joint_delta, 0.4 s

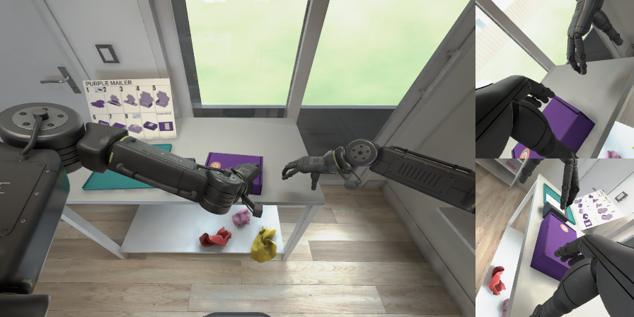R joints 73 65 -86 104 110 -43 -44, 495 -201 947, 5 13 -99, 37 92 14, 81, tips 13 -11 103, 18 88 105, 4 89 105, -11 90 102, -24 88 86. L joints 98 23 -113 125 27 -65 97, 454 -43 981, 23 -12 -97, -85 46 -26, 81, tips 12 11 103, 18 -89 104, 4 -90 105, -11 -90 102, -23 -88 86. Torso joints 745. Base. Head 0 45. Camera 136 -1 1418, 71 0 -71, 0 -100 0

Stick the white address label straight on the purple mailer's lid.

R500500500501499501501500t500500500i500500500m500500500r500500500l500500500 L484602468565397462528486t500489501i500510501m500514500r500512500l500510504 B500500500 E500500
